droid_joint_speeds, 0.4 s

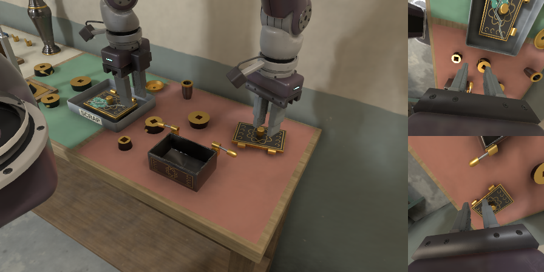R joints 0 54 20 75 -1 30 7, 523 -195 893, 1 -1 -100, 12 99 -1, 28. L joints -19 40 26 103 -2 11 -57, 392 75 901, 1 0 -100, 98 21 1, 36. Torso joints 804. Base. Camera 62 -437 1272, 58 52 -63, 68 -73 2

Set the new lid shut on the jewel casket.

[-0.09, 0.24, -0.13, -0.31, 0.02, 0.20, 1.09, 0.71, 0.00, 0.00, 0.00, 0.00, 0.00, 0.00, 0.01, 0.62, 0.000, 0.000, 0.000, 0.000]
